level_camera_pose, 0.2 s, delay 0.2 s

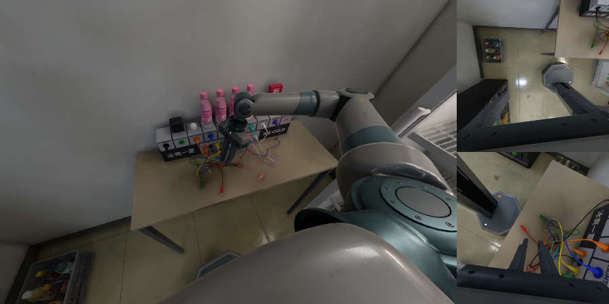R -13 535 402, -25 95 -20, -62 0 78, 27. L -583 180 24, 8 99 -9, 88 -3 47, 128. Base. Head -27 50. Camera 685, 0 76 65, 100 0 0
R497634351475595480438500578027 L354545256508599491588497547128 B500500500 E500500

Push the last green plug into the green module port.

R475641338498595467400500506027
